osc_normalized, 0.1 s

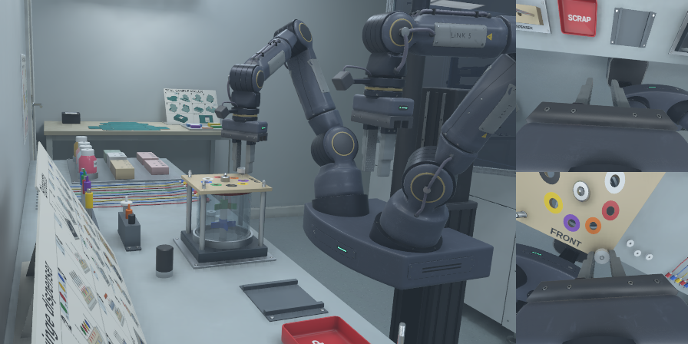R 371 -128 190, 0 0 -100, 56 -83 0, 26. L 309 340 280, 0 0 -100, 0 -100 0, 34. Base. Camera 838 1057 432, -39 -90 -19, -92 39 5

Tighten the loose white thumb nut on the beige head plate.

[0.001, -0.003, -0.001, -0.002, 0.005, -0.330, 1.00, 0.000, 0.000, 0.000, 0.000, 0.000, 0.000, 0.39, 0.000, 0.000, 0.000]
